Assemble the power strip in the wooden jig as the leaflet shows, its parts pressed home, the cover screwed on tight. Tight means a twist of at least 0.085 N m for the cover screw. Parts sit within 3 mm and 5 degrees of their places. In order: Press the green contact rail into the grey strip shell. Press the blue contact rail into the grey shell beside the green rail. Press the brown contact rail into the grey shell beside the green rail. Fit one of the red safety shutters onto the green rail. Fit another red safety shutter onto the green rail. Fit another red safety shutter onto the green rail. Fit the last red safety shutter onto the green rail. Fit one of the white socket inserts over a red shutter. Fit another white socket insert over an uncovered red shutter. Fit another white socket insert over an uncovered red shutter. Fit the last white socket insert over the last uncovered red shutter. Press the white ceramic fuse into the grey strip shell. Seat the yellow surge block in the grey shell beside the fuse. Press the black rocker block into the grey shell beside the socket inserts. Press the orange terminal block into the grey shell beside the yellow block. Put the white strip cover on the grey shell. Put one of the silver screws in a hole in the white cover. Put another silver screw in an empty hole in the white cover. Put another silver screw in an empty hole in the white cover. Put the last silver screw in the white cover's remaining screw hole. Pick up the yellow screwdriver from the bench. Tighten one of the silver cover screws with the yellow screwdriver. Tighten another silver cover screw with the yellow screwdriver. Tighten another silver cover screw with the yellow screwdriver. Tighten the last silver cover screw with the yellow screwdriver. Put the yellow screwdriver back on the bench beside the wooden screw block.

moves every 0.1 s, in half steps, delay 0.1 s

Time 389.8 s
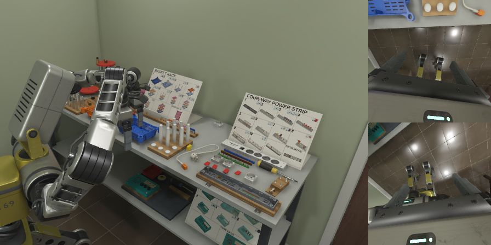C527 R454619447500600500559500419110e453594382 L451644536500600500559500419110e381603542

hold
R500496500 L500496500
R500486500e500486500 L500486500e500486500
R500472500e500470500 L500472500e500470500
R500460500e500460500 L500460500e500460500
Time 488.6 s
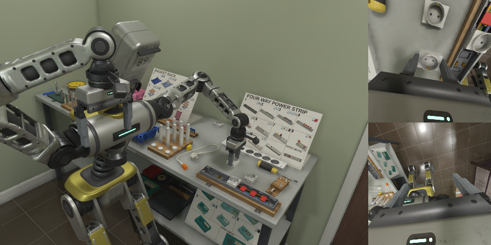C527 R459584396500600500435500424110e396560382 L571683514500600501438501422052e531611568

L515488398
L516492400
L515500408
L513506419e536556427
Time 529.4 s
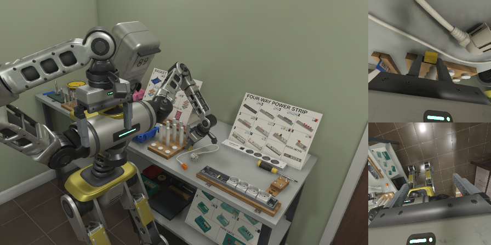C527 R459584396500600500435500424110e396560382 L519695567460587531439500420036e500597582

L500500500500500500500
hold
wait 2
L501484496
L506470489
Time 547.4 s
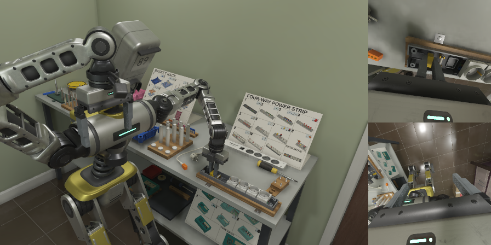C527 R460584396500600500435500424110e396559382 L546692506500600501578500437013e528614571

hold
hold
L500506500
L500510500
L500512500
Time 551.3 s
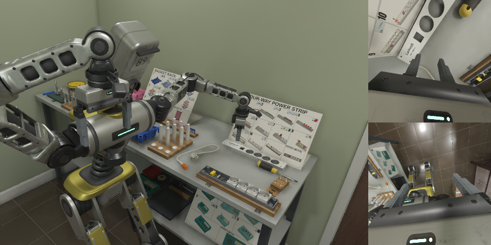C527 R457584398500600501436500423110e393560385 L580674562501600500473500404044e511608582

B455500509
B447499510
B441499512
B437499513
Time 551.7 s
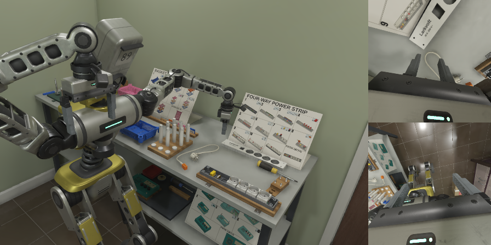C527 R442584413500600500438500421110e378560397 L560674580501600500476500403044e490608598

B436499513
B436499512
B439500512
B444500511
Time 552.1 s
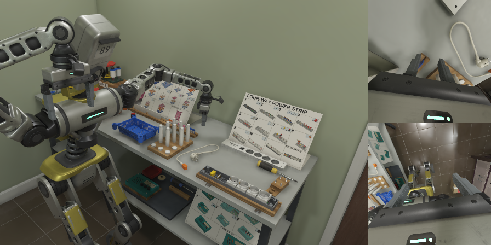C527 R422584432500600500441500419110e360560413 L534674603501600500480500402044e464608618

B452500510
B461499508
B471499506
B482500504
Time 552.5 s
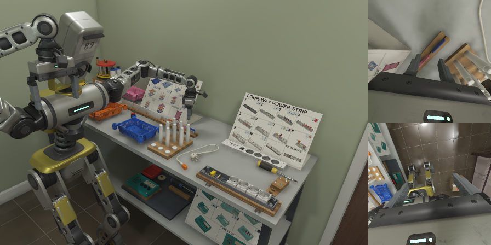C527 R409584443500600500443500418110e348560422 L516674616501600500482500402044e446608630

B492500501
B493500499
B484500498
B471500497
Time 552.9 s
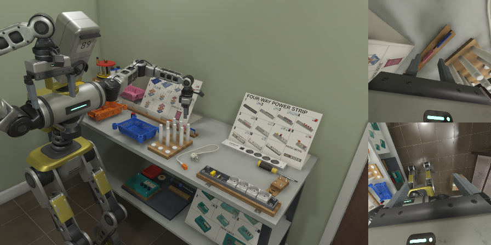C527 R407585445499600501443500418110e344560425 L513674619501600500482500402044e442608633

B459500495
B450501493
B443501493
B438500492
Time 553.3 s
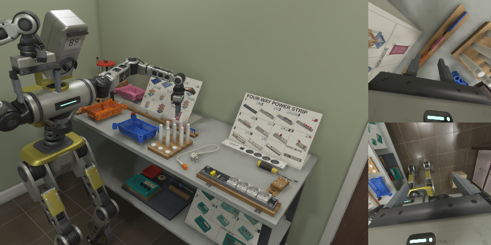C527 R388584456500600501442500419110e325560437 L498674628501600500480500402044e428608644

B435500492
B435501492
B437501492
B441500492
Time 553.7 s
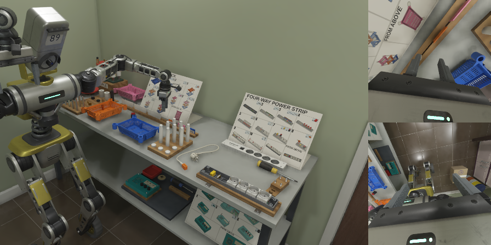C527 R363584473500600500440500420110e300560455 L477674642501600500478500402044e407608659

B446500493
B453500494
B463500495
B474500497
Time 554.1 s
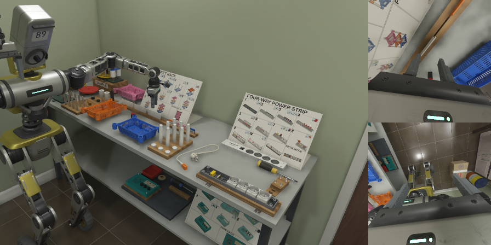C527 R344584485500600500438500421110e281560468 L462674652501600500476500403044e393608670

B485500498
hold
hold
hold
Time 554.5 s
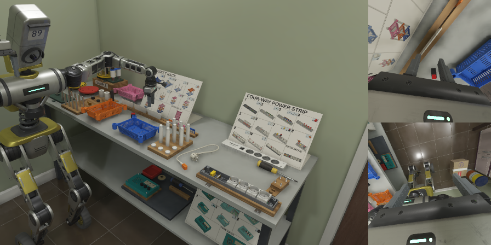C527 R341584487500600500438500422110e278560471 L459674653501600500476500403044e390608672

hold
hold
hold
hold
L488502498500510500500
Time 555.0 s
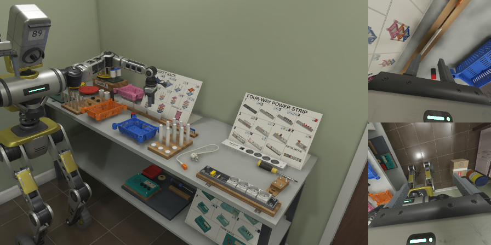C527 R341584487500600500438500422110e278560471 L459674653501600500476500403044e390608672

L473504494500520500500
L463504494500536500500
L458504493500552500500
L452506492500566502500
